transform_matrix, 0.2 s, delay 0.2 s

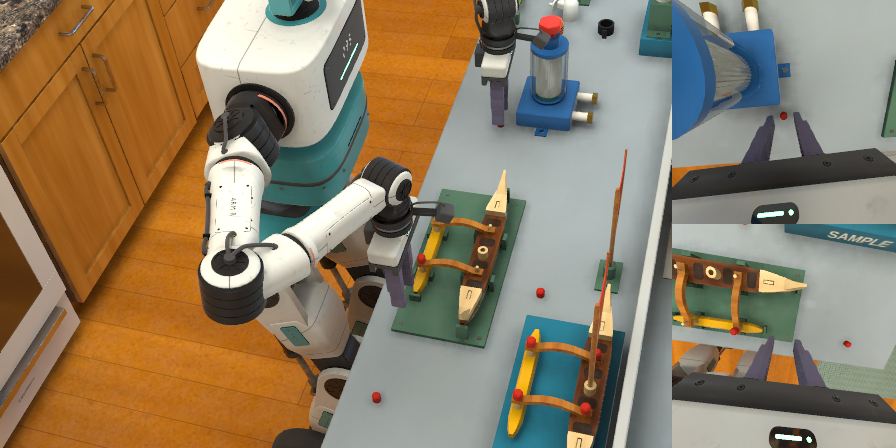R 289 -265 92, 0 1 -100, -2 -100 -1, 36. L 350 267 38, 0 0 -100, 3 -100 0, 36. Base. Camera 661 -1246 1368, -30 62 -72, 95 30 -14
right matrix: 1.000 -0.023 0.003 0.289 -0.023 -1.000 0.011 -0.265 0.003 -0.011 -1.000 0.092; gripper: 0.036
left matrix: 1.000 0.028 -0.001 0.350 0.028 -1.000 -0.001 0.267 -0.001 0.001 -1.000 0.038; gripper: 0.036
base: 0.000 0.000 0.000

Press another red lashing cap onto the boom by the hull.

right matrix: 1.000 -0.024 0.002 0.283 -0.024 -1.000 0.003 -0.360 0.002 -0.003 -1.000 0.078
left matrix: 1.000 0.028 -0.001 0.349 0.028 -1.000 0.000 0.267 -0.001 -0.001 -1.000 0.038
